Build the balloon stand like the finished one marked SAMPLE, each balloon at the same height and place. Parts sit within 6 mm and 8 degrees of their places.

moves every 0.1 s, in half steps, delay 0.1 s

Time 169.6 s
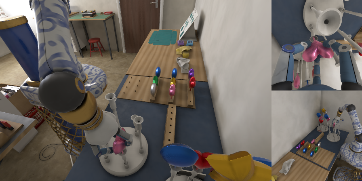C540 R483600304522597515565475572042t500473647i524513646m471517646e443507365

Rt500487500i510506501m491505500
Rm493504500
Rm497501500
Rm501499500
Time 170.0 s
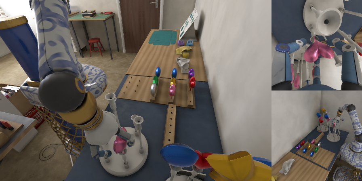C540 R483600304522597515565475572062t500461647i532518647m464521647e443507365

hold
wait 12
R503498504502500498500t500506500i495498500m504497500
R507498507503498495500
Rt500506499i495498500m504497500
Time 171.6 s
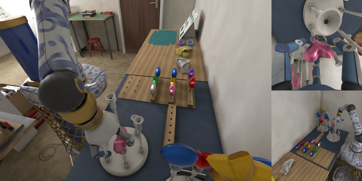C540 R484600305522596515564474572063t500461647i534519647m466520647e443507365

Rt500506500i495497500m504498500
R500500502t500506500i496497500m504498500
Rt500505500i496497500m504498500
Rt500506500i496497500m504498500
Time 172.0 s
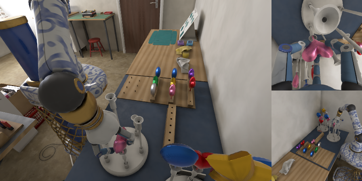C540 R484600305523596516564472572048t500469647i527516647m471517647e443507365

Rt500506500i495497500m504498500
Rt500506500i495497500m504498500
Rt500500499i495497500m500499500
Ri495497500m500499500
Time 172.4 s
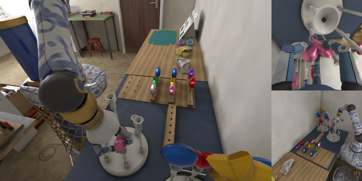C540 R484600305523596516563472572039t500475647i523513647m474516647e443507365

Rt500504499i497499499m504497499
Rt500509498i495497497m510495497
Ri494497497m509495497
Ri494497497
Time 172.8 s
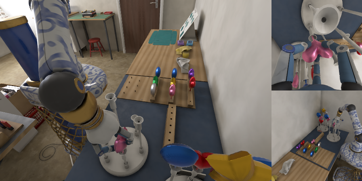C540 R484600305523596516563472572036t500476647i520511647m474516647e443507365

Rm508493497
Ri495499498
hold
hold
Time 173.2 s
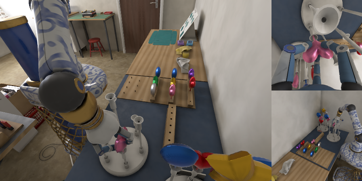C540 R484600305523596516563472572033t500478646i519510645m474516647e443507365

hold
R497500494501500496500t500504498i497500499m507495497
R494500491503500491500t500502499i498501500m505496498
R495500493501500492500i499501500
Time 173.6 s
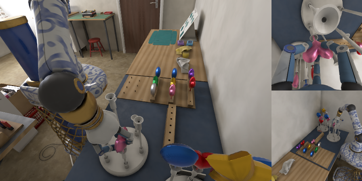C540 R484600305524596517563471572033t500478646i518510645m474515647e442507365

hold
Ri499501500m504497499
Rt500501500i500501500
Rm503498499
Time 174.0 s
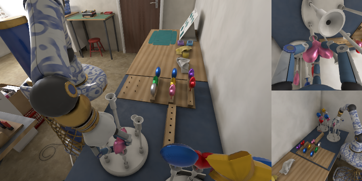C540 R484600304528595517562469572034t500478646i519511646m474515647e441507364

R498500500504500501500
R496502499506500501500
Rt500501500
hold
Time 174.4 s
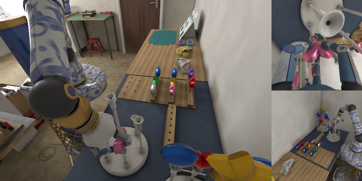C540 R484600304527594519562468571035t500477646i520511646m474516647e441507363

Rm503498499
hold
Ri500501500m502499499
Rt500501500i500501500m501499500
Rt500499500m499500500
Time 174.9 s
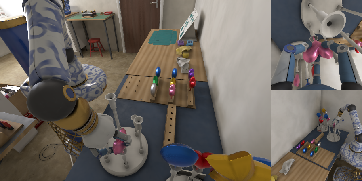C540 R483600304527594519562467571035t500477647i520512646m473516647e441508362

Rt500498500i501501500m499500500
Rt500497500i502501500m498501500
Rt500497500i503501500m498501500
Rt500493500i506503500m495502500
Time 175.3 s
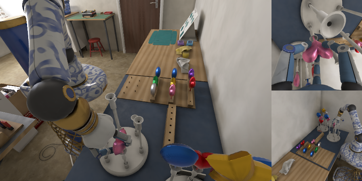C540 R483600304527594519562467571039t500475647i521513646m472517647e441508362

Rt500488500i511506501m491505500
Rt500484500i514508501m488507500
Ri512507500m491505499
Rt500493500m496502500
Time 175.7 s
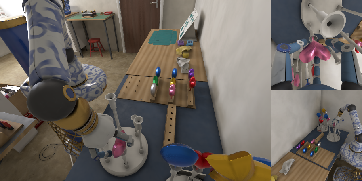C540 R483600304527594519562467571064t500461647i532519647m462522647e441508362

Rm500500499
Ri502501500m502499500
hold
Rm501499500
hold
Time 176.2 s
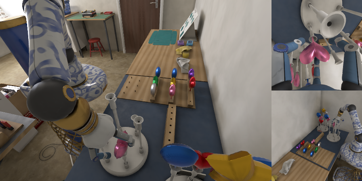C540 R483600304527594519562467571072t500457647i538522647m462522647e441508362

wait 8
R505498495503502506500t500506500i496497500m504497500
R510498490508504509500
R512500490508504509500t500506500i496498500m504498500
R511502492505504507500t500506500i496498500m505498500
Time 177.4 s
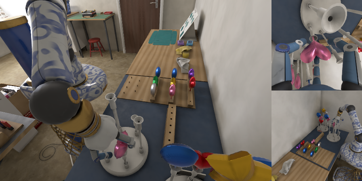C540 R485600303524595522565468569064t500462647i535520647m464520647e443510361

R508500497503504506500t500506500i495498500m505498500
Rt500506500i496498500m505497500
Rt500506500i496497500m505497500
Rt500506500i496497500m505497500
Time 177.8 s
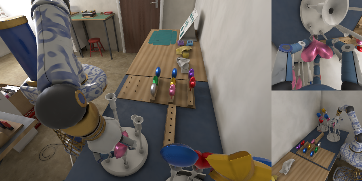C540 R486600302521595524567468567052t500468647i530518647m470518647e445513359

Rt500506500i496497500m505497500
Rt500506500i496498500m505497500
Ri496498500m502499500
Rt500501499i496498500m500500499
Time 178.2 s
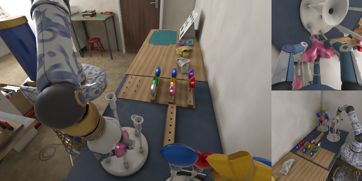C540 R486600302521595524567468567041t500475647i526515647m474516647e445513359

Ri496498500
Ri495498500
Ri495497500m500499500
Rt500504499i496498498m504497499
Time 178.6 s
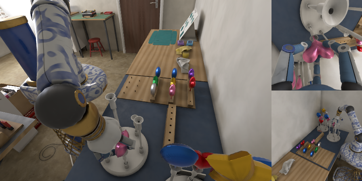C540 R486600302521595524567468567039t500475647i522513647m473516646e445513359

Rt500507498i493496497m509495498
Rt500506498i495497497m508496498
hold
Rt500503499i496499499m506496498
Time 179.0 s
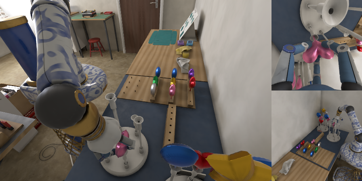C540 R486600302521595524567468567035t500477646i520511646m474516647e445513359

R494500503495500495500t500502499i498501499m504497498
R489500508490500490500t500501500
R488498512485500486500i499501500m503497499
R488498512485500486500i499501500
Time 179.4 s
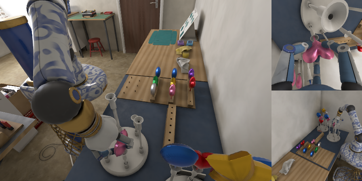C540 R484600303526595519566468568035t500477646i521511645m474516646e443510361

R491500508490500492500t500501500i500502501m502498500
hold
Ri500501500
Rt500500499m502499499
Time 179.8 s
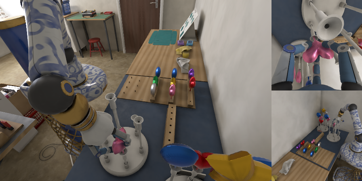C540 R483600304531594514564469570036t500477646i521512646m473516647e439505365

hold
hold
R500498498500500502500
hold
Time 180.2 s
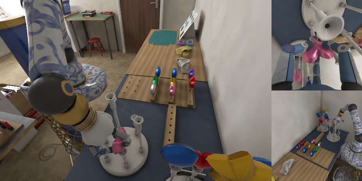C540 R483600304531594514564469570037t500476646i521512646m473516646e439505365

Rt500500501
hold
hold
Rm501499500
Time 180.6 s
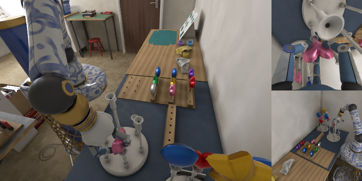C540 R483600304530594514564469570037t500476647i521512646m473516646e440505365

Ri500501500
Ri500501500
Rt500499500i501500500m500500499
Rt500498500i501501500m499501500
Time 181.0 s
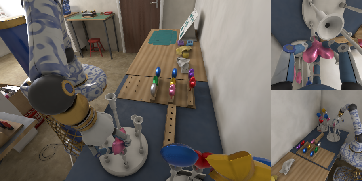C540 R483600304530594514564469570038t500476647i522513646m473516647e440505365

Rt500497500i502501500m498501500
Rt500497500i502502500m498501500
Rt500493500i505503500m495503500
Rt500488500i510506500m491505500
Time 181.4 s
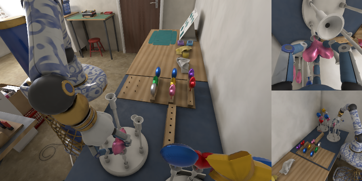C540 R483600304530594514564469570043t500472647i524514646m471517646e440505365

Rt500487499i512507500m489506500
Rm493504500
Rt500495500m498501500
Rm502499500
